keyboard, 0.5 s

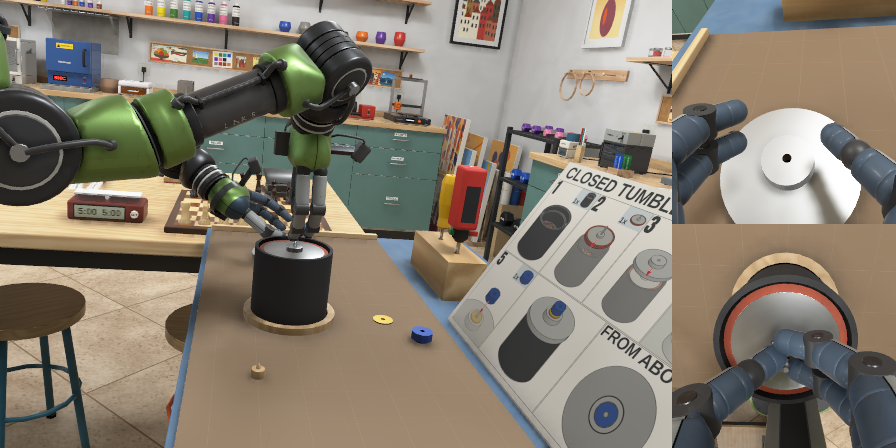R -26 213 761, 0 100 0, 29 0 -96, 0, tips 0 -7 145, 12 2 145, -12 8 147. L -66 286 1007, 83 48 29, 22 20 -95, 48, tips 0 33 146, 12 -32 146, -12 -32 146. Camera 354, 3 26 97, 99 -11 0

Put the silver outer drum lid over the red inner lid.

R> r25 z12 thumb 0 -14 1 index 0 13 2 middle 0 13 1 L> f25 x10 thumb 0 -9 0 index 0 8 0 middle 0 8 0
